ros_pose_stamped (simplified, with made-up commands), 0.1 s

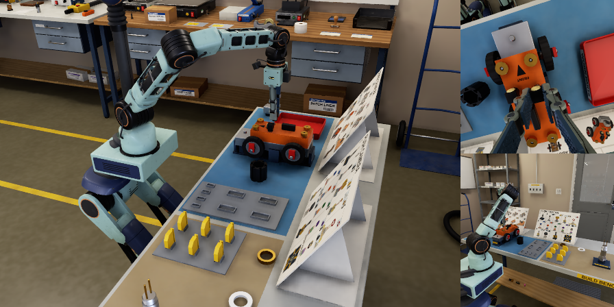R 489 218 167, 0 0 -100, 1 100 0, 21. Base. Camera 883 -1155 848, -33 79 -51, 93 37 -3
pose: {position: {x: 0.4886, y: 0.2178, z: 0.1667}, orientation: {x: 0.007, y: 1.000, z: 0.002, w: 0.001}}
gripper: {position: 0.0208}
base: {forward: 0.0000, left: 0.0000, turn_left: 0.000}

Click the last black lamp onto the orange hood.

pose: {position: {x: 0.4883, y: 0.2174, z: 0.1661}, orientation: {x: 0.001, y: 1.000, z: 0.003, w: 0.005}}
gripper: {position: 0.0000}
base: {forward: 0.0001, left: 0.0000, turn_left: 0.000}
